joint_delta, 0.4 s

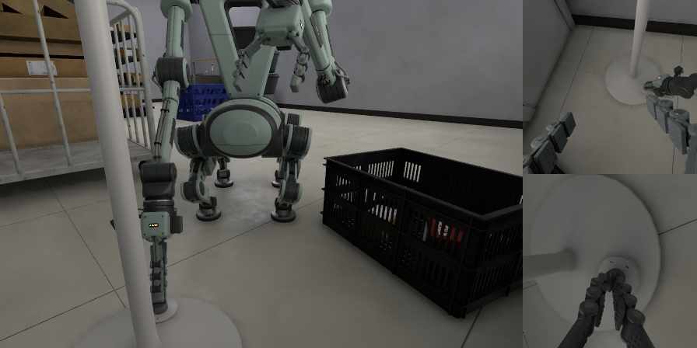R joints 36 -5 -6 19 -1 -30 89, 667 -130 75, 42 6 -90, -89 -15 -43, 10. L joints 22 11 -22 117 17 -97 10, 585 87 478, 54 -20 -82, -34 -94 0, 100. Torso joints 20. Camera 1146 105 487, -95 -4 -31, -4 100 -1

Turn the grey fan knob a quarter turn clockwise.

R498501501501501499499490
